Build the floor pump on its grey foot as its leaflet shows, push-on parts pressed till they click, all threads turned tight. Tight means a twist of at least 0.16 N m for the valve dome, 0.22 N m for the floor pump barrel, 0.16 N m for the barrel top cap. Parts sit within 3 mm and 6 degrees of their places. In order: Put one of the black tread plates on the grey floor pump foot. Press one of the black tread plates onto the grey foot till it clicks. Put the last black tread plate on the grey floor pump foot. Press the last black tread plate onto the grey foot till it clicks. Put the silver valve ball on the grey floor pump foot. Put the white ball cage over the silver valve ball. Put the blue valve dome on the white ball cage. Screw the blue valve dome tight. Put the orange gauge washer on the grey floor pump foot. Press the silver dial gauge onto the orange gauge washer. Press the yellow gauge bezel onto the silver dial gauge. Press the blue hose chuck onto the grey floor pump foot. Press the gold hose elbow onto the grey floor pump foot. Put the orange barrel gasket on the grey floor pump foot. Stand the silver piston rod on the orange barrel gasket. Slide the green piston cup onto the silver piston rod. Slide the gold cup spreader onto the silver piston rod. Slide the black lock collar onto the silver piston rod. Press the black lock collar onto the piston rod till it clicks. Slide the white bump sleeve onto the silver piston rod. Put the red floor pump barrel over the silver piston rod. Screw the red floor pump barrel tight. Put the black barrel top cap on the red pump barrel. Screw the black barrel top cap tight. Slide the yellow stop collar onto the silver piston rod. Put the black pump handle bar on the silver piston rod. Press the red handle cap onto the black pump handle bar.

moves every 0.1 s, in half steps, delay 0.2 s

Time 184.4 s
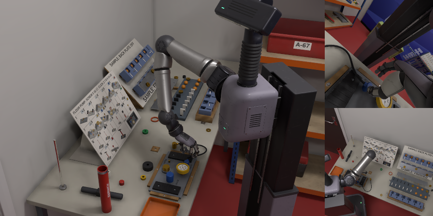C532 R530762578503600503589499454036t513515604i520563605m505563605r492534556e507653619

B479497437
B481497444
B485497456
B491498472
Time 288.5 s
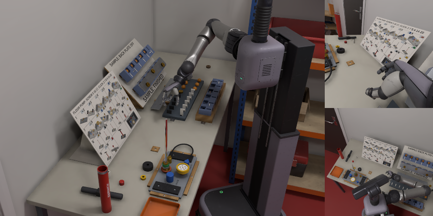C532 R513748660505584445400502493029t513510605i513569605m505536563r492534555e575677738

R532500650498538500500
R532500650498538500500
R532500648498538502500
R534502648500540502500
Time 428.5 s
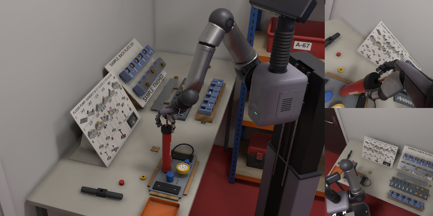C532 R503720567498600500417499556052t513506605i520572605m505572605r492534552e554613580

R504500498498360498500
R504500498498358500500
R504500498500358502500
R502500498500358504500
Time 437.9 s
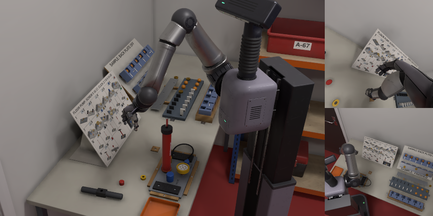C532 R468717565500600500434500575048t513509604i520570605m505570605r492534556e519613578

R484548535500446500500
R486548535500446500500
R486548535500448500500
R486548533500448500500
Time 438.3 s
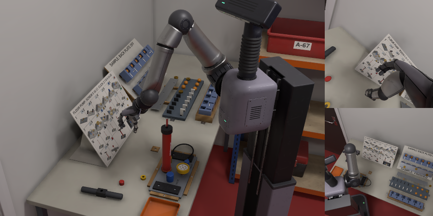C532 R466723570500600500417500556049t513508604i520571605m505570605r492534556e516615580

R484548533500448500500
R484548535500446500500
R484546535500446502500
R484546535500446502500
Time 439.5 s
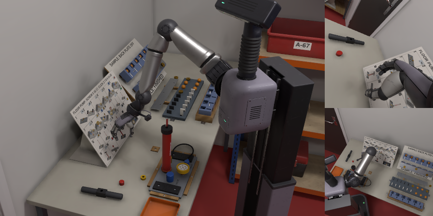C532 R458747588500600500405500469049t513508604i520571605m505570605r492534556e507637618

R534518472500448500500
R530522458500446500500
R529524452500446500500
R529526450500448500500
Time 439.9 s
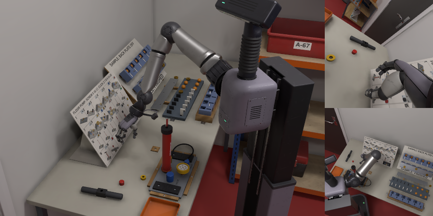C532 R463750586500600500418500443049t513508604i520571605m505570605r492534556e510643628

R529526450500448500500
R529526450500448500500
R529526450500448500500
R529524448500448500500
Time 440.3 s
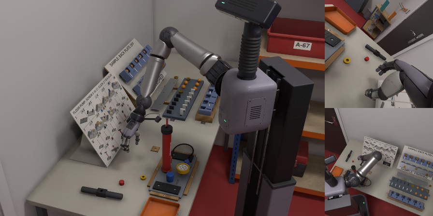C532 R468754579500600500438500422049t513508604i520571605m505570605r492534556e509649631

R529524450500448500500
R529524448498448500500
R529526450498448500500
R529526450498448500500
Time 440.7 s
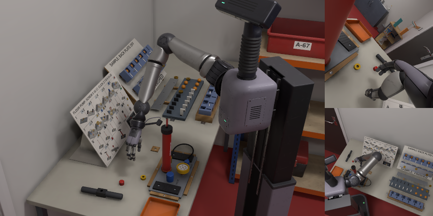C532 R472758571500600500463500407049t513508604i520571605m505570605r492534556e506656630

R529526450500448500500
R529528452500448500500
R527532455500452500500
R518540467500466500500
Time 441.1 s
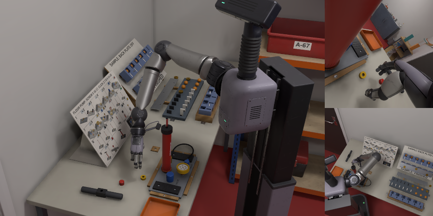C532 R476763563500600500491500400049t513508604i520571605m505570605r492534556e503664629

R511546479
R507538490
R504524494
R502512498
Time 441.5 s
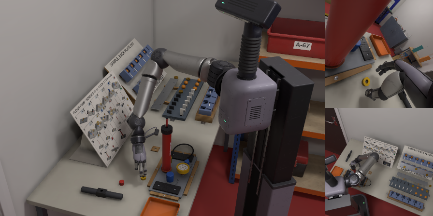C532 R479769558500600500509500400049t513508604i520571605m505570605r492534556e500670624

R502504498
hold
hold
R502510498t500505500i500496500m500496500
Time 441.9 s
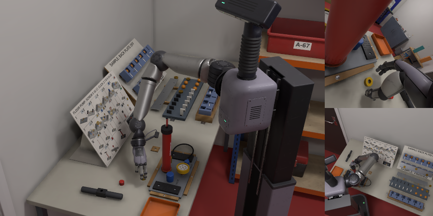C532 R479772558500600500510500400049t513508604i520571605m505570605r492534556e499673623

R502522498i500495500m500495500
R502530498t500505500i500495500m500495500
R502530500t500504500i500498500m500499500r500500499
R502522500t500502500i500499500m500499500
R502514500t500503500i500498500m500498500
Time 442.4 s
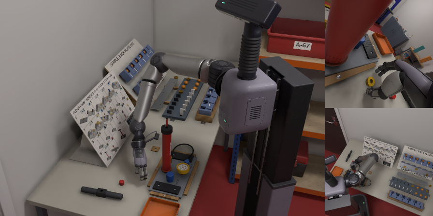C532 R479774558500600500510500400041t513512604i520566605m505566605r492534556e499675623

Rt500499500i500499500m501500500
R502502498t500499500m500499500
Rr500500501
Rt500504500i500496500m500496500
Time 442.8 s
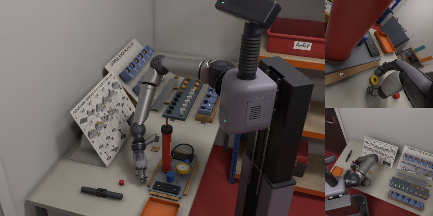C532 R479777558500600500509500400037t513515604i520565605m505565605r492534555e499678622

Rt500505500i500495500m500495500
Rt500505500i500495500m500495500
Rt500504500i500495500m500495500
Rt500504500i500495500m500495500
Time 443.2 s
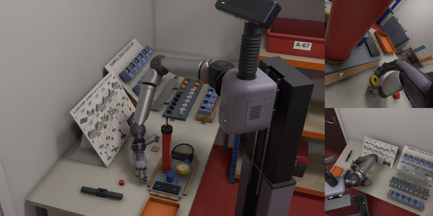C532 R479778558500600500509500400032t513517604i520561605m505561605r492534556e499678622

Rt500504500i500495500m500495500
Rt500504500i500495500m500495500
Rt500505500i500495500m500495500
Rt499500500i500495500m500499500
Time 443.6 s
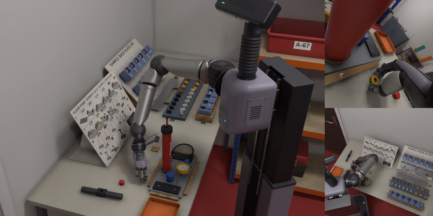C532 R479778558500600500509500400020t513522605i520555605m505555605r492534556e499678622

Rt500503499i500499499m500499499r500500499
Rt500508498i499498499m500497499r500500498
Rt501509498m500497499r500500497
Rt501509498i499497499m500496499
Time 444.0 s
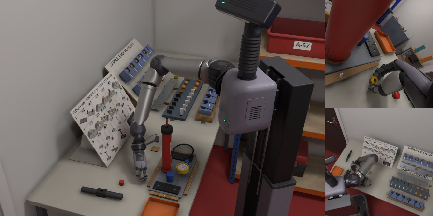C532 R479777558500600500509500400018t513522605i520552605m505553605r492534555e499678622

R502492498t501508498i500496499r500500498
R502486498r500500498
R500474498r500500498
R500466500
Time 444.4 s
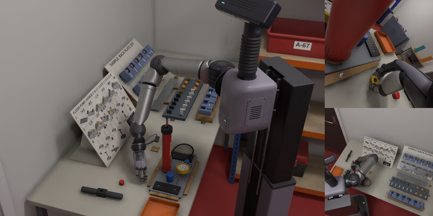C532 R479777558500600500509500400017t513523604i520553605m505553606r492534552e499678622

R500458500i499496499r500500498
R502454498
R502464498
R502476498r500501499
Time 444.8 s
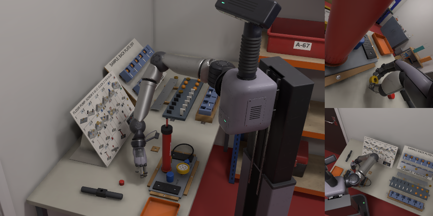C532 R479772558500600500509500400017t513523604i520553605m506553606r492534550e499674623

hold
hold
hold
hold
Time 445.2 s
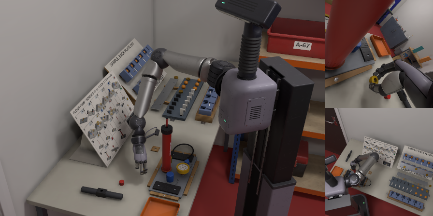C532 R479768558500600500509500400017t513523604i520553605m506553606r492535549e499670624

R502474498500490500500
R502448500500478500500
R502422500500466500500
R504406500498458500500
R504396500498454500500e513452511
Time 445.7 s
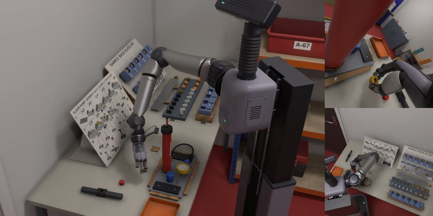C532 R479766558500600500512500401017t513523604i520553605m506553606r492535549e500668624

R504392500500450500500
R504392500500450500500
R504392498500450500500
R506394500500450500500
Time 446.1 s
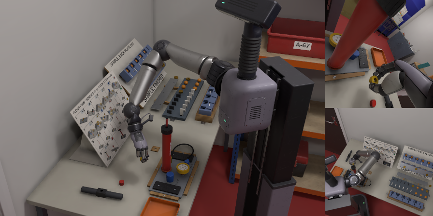C532 R480750558500600499537499407017t513523604i520553605m506553606r492535549e502661626

R508394502500450500500
R516398505500452500500
R524402505500452500500
R534406510500452498500t501507499m499495498r500501499
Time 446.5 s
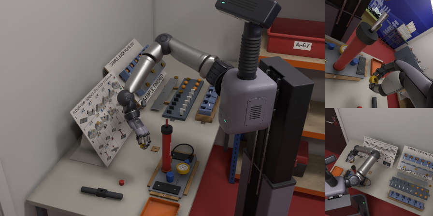C532 R480735558500600499558499419017t513523604i520553605m506553606r492535549e504654626

R541412514500450498500
R551418517500450498500
R561424521500450500500
R571430524500450500500
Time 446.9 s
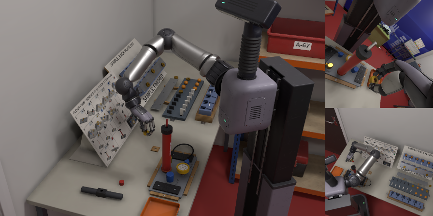C532 R485718560500600498580499440017t513523605i520552605m505553605r492536548e506649627

R577434526500452500500
R577440526500454498500
R569452524500458498500
R549480517500468498500
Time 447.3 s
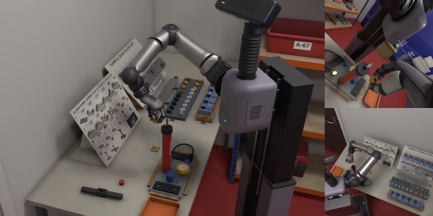C532 R493708563500600498592499461017t513523605i520552605m505553605r492536548e510645630

R532510510
R516522503
hold
R502508498
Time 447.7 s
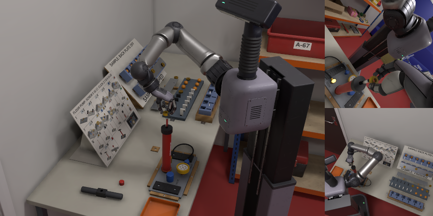C532 R504702567501600498598499482017t513523605i520552605m505553605r492536548e513644632

hold
hold
hold
R502500498502500504500
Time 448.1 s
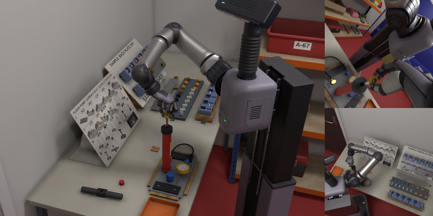C532 R505704567502600498599498483017t513523605i520552605m505553605r492536548e513645632

R502502498504500506500
R502506496504500506500
R502512496
R500514498502500502500
R500514498
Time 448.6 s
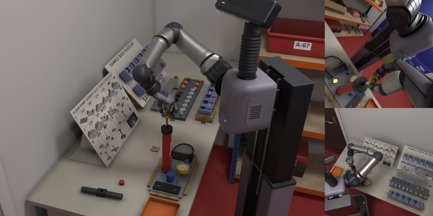C532 R505704567499600499599500483017t513523605i520552605m505553605r492536548e513645632

R500510498
R502508498
Rt500508498m501496499
hold
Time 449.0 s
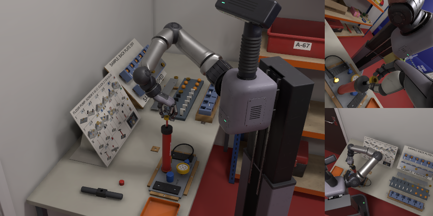C532 R504707567499600500599501483017t513523605i520552605m505553605r492536548e512645632

hold
hold
R502500498498500500500
R500502498496500500500
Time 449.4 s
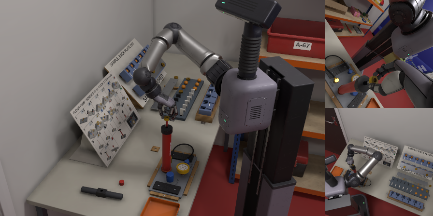C532 R505707567498600500599501483017t513523605i520552605m506553606r492536548e512645632

R500510500
R500520500
R502534498e492518502
R502544498
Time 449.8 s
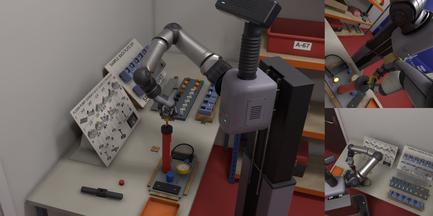C532 R505708567499600499599501483017t513523605i520552605m506553606r492536548e512646632

R502544498
R500536498500500500500
R502524498
R500514498
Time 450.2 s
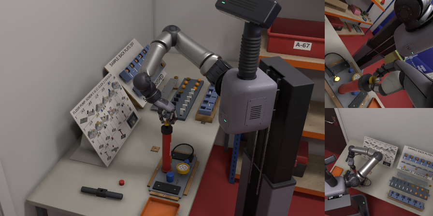C532 R504714567499600498599501483017t513523605i520552605m506553606r492536548e511648632

hold
hold
hold
Rt500506498i499498499m499497498
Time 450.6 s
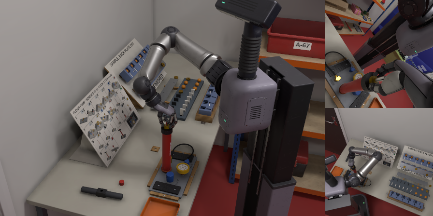C532 R504717567499600498599501483017t513523605i520552605m506553606r492536548e510649632

Rt500502500i500499500m500499500
Rt500499500i500501500m500501500
Rt500498500i500502500m501502500
Rt500497500i500503500m500504500
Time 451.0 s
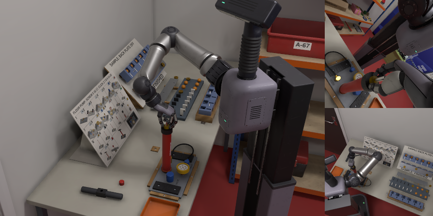C532 R504717567499600498599501483018t513522605i520553605m506554606r492536548e510649632

Rt500496500i500505500m500505500
Rt500492500i500510500m500510500r500499503
Rt500494500m500508500r500499504
Rr500499505
Rr500499504
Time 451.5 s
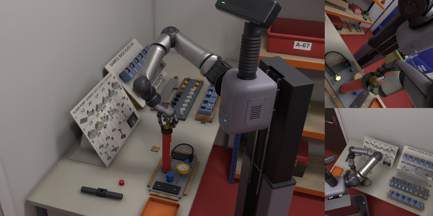C532 R504717567499600498599501483029t513517605i520559605m506560606r492536549e510649632

Rr500499503
hold
R502494498r500500501
R502472498
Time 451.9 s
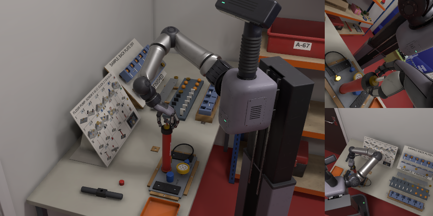C532 R504717567499600498599501483038t513513605i520564605m506565606r492534554e510649632

R502448498t500497500i500504500m499503500
R498432496t500493500i500508500m499508500
R492432494500504500500
R477460487500516500500
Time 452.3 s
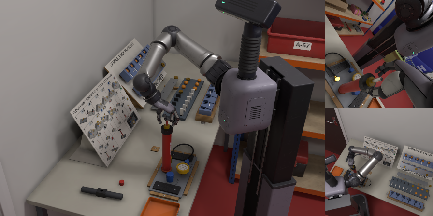C532 R504714567499600498599501483040t513513605i520565605m506566606r492534555e511648632

R459494478500530498500
R446526471500542498500
R436546466500548498500
R432556464500550500500
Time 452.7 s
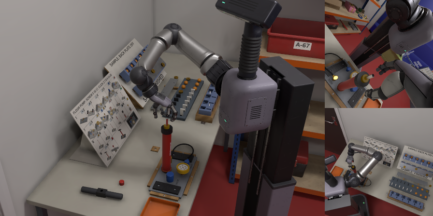C532 R502707566499600498597501476053t513507605i520572605m505573606r492534555e511646632

R432560464500550500500
R432562464500550502500
R432562464500550502500
R430562464500552502500
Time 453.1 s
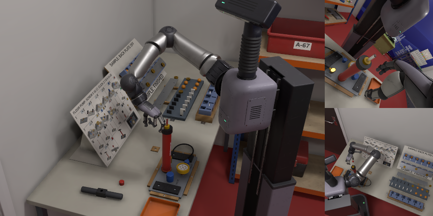C532 R490716560500600498586499449053t513507605i520572605m505573606r492534555e507647628

R430562464500552500500
R430562464500552500500
R432562464500550500500
R432562464500550500500
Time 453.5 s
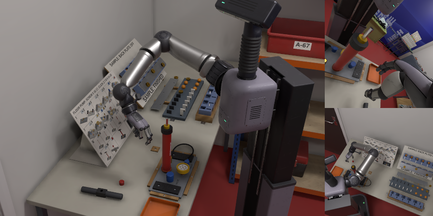C532 R480725555499600499571500429053t513507605i520572605m505573606r492534555e502650623

R432560464500550500500
R432560464500550502500
R432560464500552502500
R432560464500552502500
